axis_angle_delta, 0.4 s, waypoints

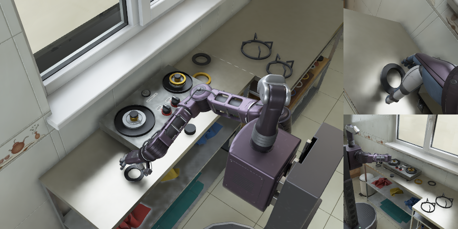R 476 113 13, 1 0 -100, 94 34 1, 81, tips 12 -13 102, 17 91 103, 3 91 104, -11 92 101, -23 88 86. Base. Camera -135 659 1232, 41 -53 -74, -79 -61 0

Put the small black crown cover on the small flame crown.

position: 0.0 0.1 -0.9; thumb: 0.0 0.0 0.0; middle: 0.0 0.0 0.0; ring: 0.0 -0.1 0.0; little: 0.0 0.1 -0.1
base: 0.0 0.0 0.0
